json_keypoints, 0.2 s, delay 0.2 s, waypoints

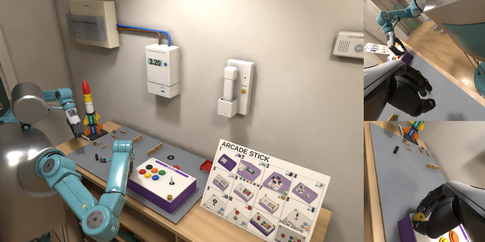R 370 -334 95, 0 0 -100, 79 62 0, 16, tips 14 30 124, 24 61 125, 6 62 124. L 387 76 143, 0 0 -100, 18 98 0, 15, tips 15 -32 124, 24 -62 125, 6 -61 125. Base. Camera -238 -1089 842, 71 53 -46, 59 -80 -1
{"right": {"points": [369.5, -334.2, 215.3, 355.3, -345.3, 95.3, 383.9, -322.7, 95.4], "thumb": [14.4, 30.0, 123.9], "index": [23.8, 61.3, 124.7], "middle": [6.4, 61.7, 124.5]}, "left": {"points": [387.1, 75.5, 263.2, 390.2, 92.6, 143.2, 384.1, 58.6, 143.1], "thumb": [15.1, -31.9, 123.9], "index": [23.8, -61.7, 125.4], "middle": [6.5, -61.2, 125.2]}, "base": [0.0, 0.0, 0.000]}

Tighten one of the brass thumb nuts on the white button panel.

{"right": {"points": [369.9, -334.1, 215.2, 360.4, -353.5, 95.2, 379.3, -314.5, 95.2], "thumb": [15.3, 27.2, 124.1], "index": [23.8, 66.2, 124.7], "middle": [6.4, 65.1, 124.5]}, "left": {"points": [387.0, 74.8, 263.0, 391.0, 92.2, 143.1, 384.7, 58.2, 142.9], "thumb": [15.2, -31.9, 123.9], "index": [23.8, -61.0, 125.1], "middle": [6.5, -60.7, 125.5]}, "base": [0.0, 0.2, 0.000]}
